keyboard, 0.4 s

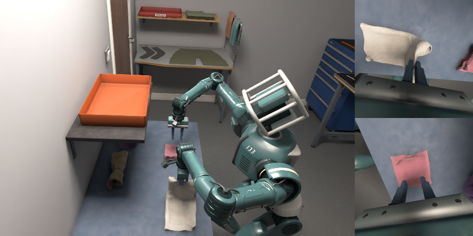R 50 904 1145, 0 100 -9, -100 0 -1, 35. L 71 908 823, -1 100 9, 3 -9 100, 7. Base. Camera 1028, 3 56 83, 100 -6 0

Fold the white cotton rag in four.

L> a1 r3 s45 i8 x1
